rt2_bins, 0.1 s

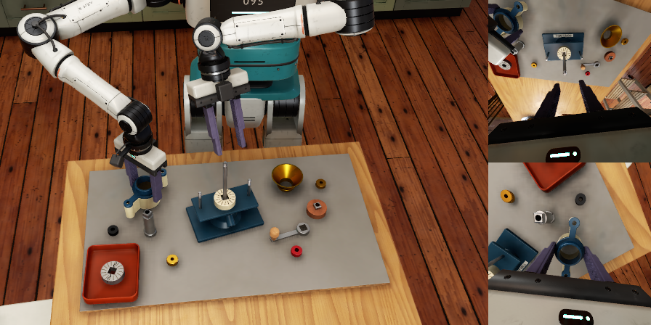R 397 -274 75, 0 0 -100, -62 -79 0, 68. L 440 -61 285, 38 17 -91, -42 91 0, 48. Base. Camera 1342 -95 1254, -66 5 -75, 4 100 3

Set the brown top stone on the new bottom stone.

0 128 128 129 128 128 128 139 127 138 127 126 131 156 193 128 128 128
